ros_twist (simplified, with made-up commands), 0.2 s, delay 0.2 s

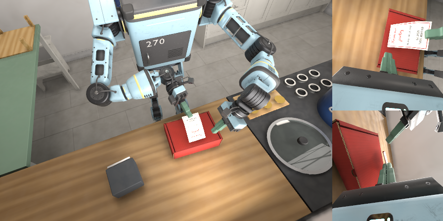R 491 0 989, 91 22 -34, 33 8 94, 0. L 583 82 973, 2 -55 -84, -100 -3 -1, 0. Base. Camera 866 -161 1629, -55 9 -83, 25 97 -6

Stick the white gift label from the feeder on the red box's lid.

right_twist: {linear: {x: -0.023, y: -0.004, z: -0.074}, angular: {x: 0.03, y: -0.06, z: 0.01}}
right_gripper: {position: 0.000}
left_twist: {linear: {x: -0.014, y: -0.072, z: -0.021}, angular: {x: 0.00, y: 0.00, z: 0.00}}
left_gripper: {position: 0.000}
cmd_vel: {linear: {x: 0.000, y: 0.000}, angular: {z: 0.00}}
